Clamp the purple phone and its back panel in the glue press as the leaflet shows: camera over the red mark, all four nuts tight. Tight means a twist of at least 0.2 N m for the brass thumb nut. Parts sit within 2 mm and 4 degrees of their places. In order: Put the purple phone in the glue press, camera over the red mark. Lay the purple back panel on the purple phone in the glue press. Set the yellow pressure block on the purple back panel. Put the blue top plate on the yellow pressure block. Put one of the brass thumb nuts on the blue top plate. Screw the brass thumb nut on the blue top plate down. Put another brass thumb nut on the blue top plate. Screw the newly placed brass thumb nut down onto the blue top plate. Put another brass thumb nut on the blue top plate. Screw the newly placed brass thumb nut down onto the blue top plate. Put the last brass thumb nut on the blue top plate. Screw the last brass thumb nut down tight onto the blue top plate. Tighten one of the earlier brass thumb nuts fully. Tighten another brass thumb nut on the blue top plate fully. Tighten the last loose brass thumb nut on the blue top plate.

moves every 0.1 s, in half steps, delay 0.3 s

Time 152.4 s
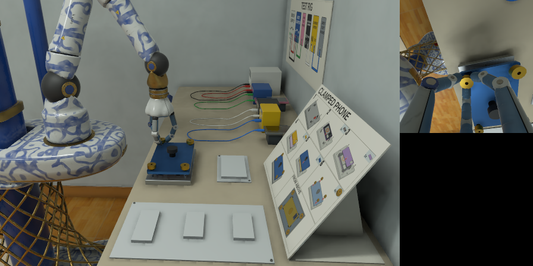C523 R467612504501600501554501416020t500482646i516508646m485509645e416488519

R498502499500614500500e501518551
R498502499500614500500
R498502499500610500500t500506497i493498497m506496497
R498502499500590500500t500502499i498499499m502499499
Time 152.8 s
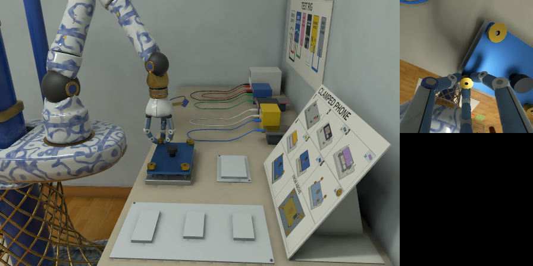C523 R467612504501600501470501405020t500482646i516508646m484508646e417491528

R500502500500564500500t500499500i501500500m499500500
R500502500500534500500t500499500i501501500m499500500
Rt500498500i501502500m498500500
Rt500497500i502502500m498501500
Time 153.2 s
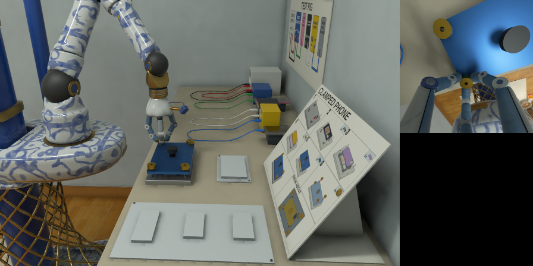C523 R467612504501600501413501450021t500481646i516508646m484509646e417495538

Rm498501500
R498500499500492500500i502501500
R498498499500452500500t500498500i502502500m498502500
R498498499499410502500
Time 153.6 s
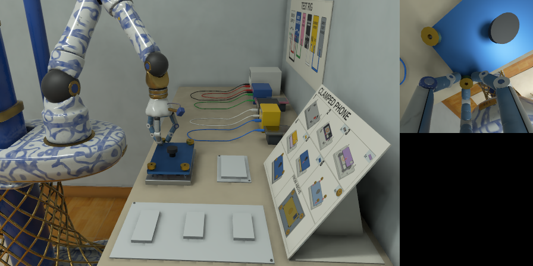C523 R467613504501600501409501458026t500478646i518510646m482510646e417496539

R500498500499392502500i501502501
R502500501500388500500t500499501i501501501
R500500500500388500500m499501501
R498498499500388500500e497484460
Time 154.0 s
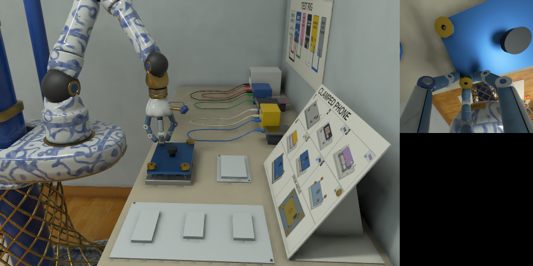C523 R467612504500600501437501422031t500476646i520511646m480511646e417492530

R500498500500388500500
R500500500500388500500
R500500500500388500500
R500500500500388500500
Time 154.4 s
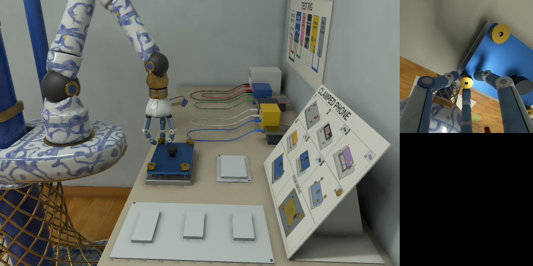C523 R467612504501600501519500402033t500475647i521512647m479512647e416488521

R500500500500388500500
R500498500500388500500
R500498500500388500500e499498484
R500500500500390500500
